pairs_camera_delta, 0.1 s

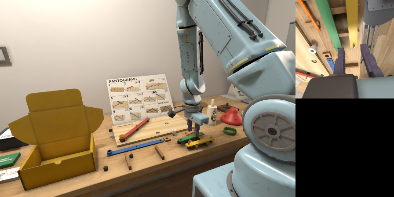R 189 134 636, 4 96 29, 42 25 -88, 31. Base. Camera 403, -5 -96 -29

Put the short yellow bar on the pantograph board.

position x=+20 y=+4 z=-1 rotation rx=-0.3 ry=+4.5 rz=+1.0
